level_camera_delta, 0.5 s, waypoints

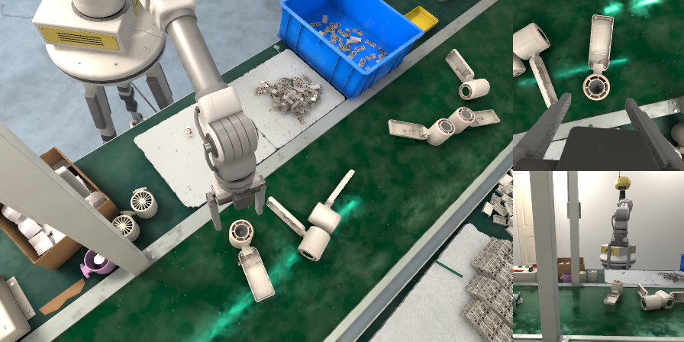R 24 675 207, 8 98 -20, -92 0 -39, 80. Camera 1559, 8 90 42, 100 -9 0

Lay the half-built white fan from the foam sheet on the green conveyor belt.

R495491508501500500500
